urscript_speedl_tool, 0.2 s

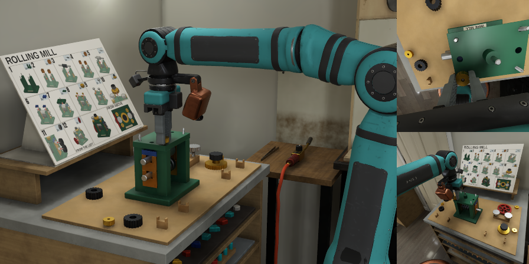R -86 402 1411, 1 100 0, 38 0 93, 24. Camera 576, 0 27 96, 100 0 0

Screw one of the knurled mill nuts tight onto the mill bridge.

speedl(in_tool([-0.004, -0.001, 0.006, 0.00, -0.01, 0.02]), a=5)
rq_move(255)
